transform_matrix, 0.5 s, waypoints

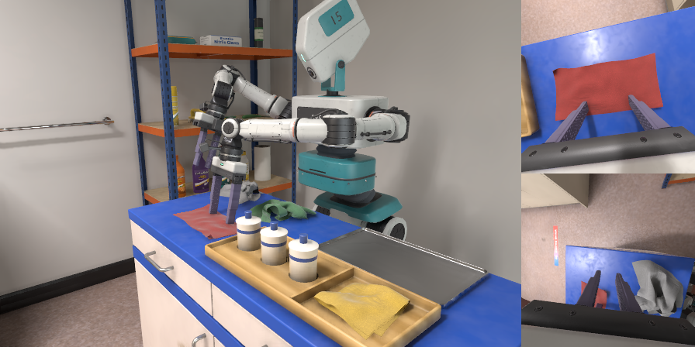R 490 -209 126, 34 -2 -94, -94 6 -35, 35. L 556 14 16, 21 -1 -98, -6 -100 0, 95. Base. Camera 1115 934 404, -59 -77 -24, -79 61 -1
right matrix: -0.064 -0.937 0.344 0.490 -0.998 0.060 -0.023 -0.209 0.001 -0.345 -0.939 0.126; gripper: 0.035
left matrix: 0.976 -0.064 0.206 0.556 -0.062 -0.998 -0.015 0.014 0.207 0.001 -0.978 0.016; gripper: 0.095
base: 0.000 0.000 0.000

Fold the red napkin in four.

right matrix: -0.064 -0.937 0.344 0.491 -0.998 0.060 -0.023 -0.209 0.001 -0.345 -0.939 0.126
left matrix: 0.976 -0.064 0.210 0.556 -0.062 -0.998 -0.013 0.013 0.211 0.000 -0.978 0.012; gripper: 0.081
